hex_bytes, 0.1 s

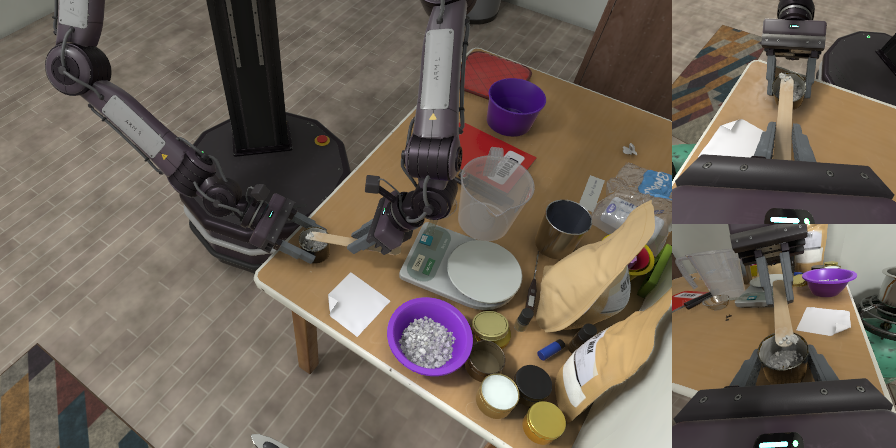R -43 891 644, 88 37 -29, -31 0 -95, 62. L 42 845 616, -61 79 11, 28 8 96, 23. Camera 918, 0 79 62, 100 0 0

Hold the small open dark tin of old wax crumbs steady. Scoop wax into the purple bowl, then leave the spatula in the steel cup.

8008008008008008007DA8117F67BD8198187EDFFF
